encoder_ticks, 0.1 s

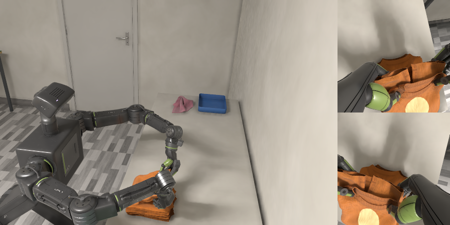R joints 96 31 -90 68 117 -84 58, 523 -89 918, -62 53 -57, 68 1 -74, 3, tips 16 40 123, 21 58 125, 4 58 125, -13 54 122, -28 55 109. L joints 96 24 -90 67 117 -80 66, 523 22 916, -61 -55 -56, -67 -1 74, 2, tips 16 -40 123, 21 -58 125, 4 -57 125, -13 -52 122, -28 -53 109. Torso joints 286. Base. Camera 656 -1022 1827, -9 88 -47, 99 12 4
3142,2402,1027,2821,3381,1094,2714,3,16,40,123,21,58,125,4,58,125,-13,54,122,-28,55,109,3143,2318,1021,2810,3377,1139,2795,2,16,-40,123,21,-58,125,4,-57,125,-13,-52,122,-28,-53,109,286,0,0,2048

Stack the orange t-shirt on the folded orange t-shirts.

3132,2387,1027,2791,3380,1093,2703,0,18,59,115,20,47,121,4,53,123,-13,54,122,-28,55,109,3132,2305,1022,2775,3379,1130,2774,0,17,-59,115,20,-45,120,4,-52,123,-13,-52,121,-28,-53,109,286,0,0,2048
